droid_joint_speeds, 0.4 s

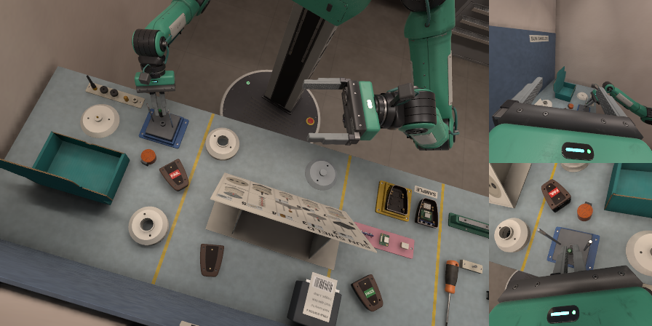R joints 9 20 -9 112 -144 84 -20, 570 -213 96, 44 37 -82, 64 -77 -1, 11. L joints 25 42 -2 131 -94 53 -16, 527 184 477, 54 -84 -7, -84 -54 -7, 110. Torso joints 777. Base. Camera 883 186 1030, -32 -9 -94, -54 84 11

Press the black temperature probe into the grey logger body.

[0.02, -0.04, -0.05, -0.11, -0.05, -0.09, -0.03, 1.00, 0.00, 0.00, 0.00, 0.00, 0.00, 0.00, 0.00, 0.00, 0.000, 0.000, 0.000, 0.000]
